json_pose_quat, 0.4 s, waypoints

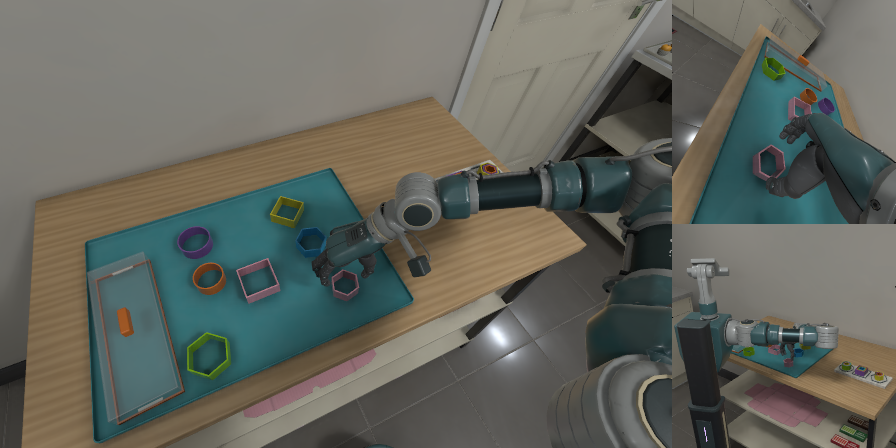R 411 -265 885, 1 0 -100, 67 74 1, 63, tips 15 8 124, 24 85 125, 6 86 126, -10 40 66, -21 39 60. Base. Camera 231 10 1493, 36 -47 -80, -77 -64 3
{"arm": {"position": [0.411, -0.265, 0.885], "rotation": [0.005, 0.361, 0.932, 0.001], "gripper": 0.063, "thumb": [0.015, 0.008, 0.124], "index": [0.024, 0.085, 0.125], "middle": [0.006, 0.086, 0.126], "ring": [-0.010, 0.040, 0.066], "little": [-0.021, 0.039, 0.060]}, "base": [0.000, 0.000, 0.000]}

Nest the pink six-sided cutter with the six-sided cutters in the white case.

{"arm": {"position": [0.412, -0.268, 0.851], "rotation": [0.004, 0.357, 0.934, 0.002]}}
